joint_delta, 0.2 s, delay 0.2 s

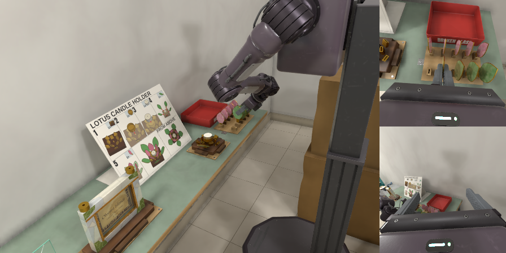R joints 73 127 -117 99 36 65 -86, 311 -531 396, 81 58 -12, 56 -82 -13, 110. L joints 43 -5 -106 80 -13 -84 -61, 372 -158 87, 68 0 -73, 0 -100 0, 2. Torso joints 878. Base. Camera -143 982 713, 51 -71 -48, -84 -54 -9

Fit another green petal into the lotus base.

R497501502503500498499500 L559667539690467597482498
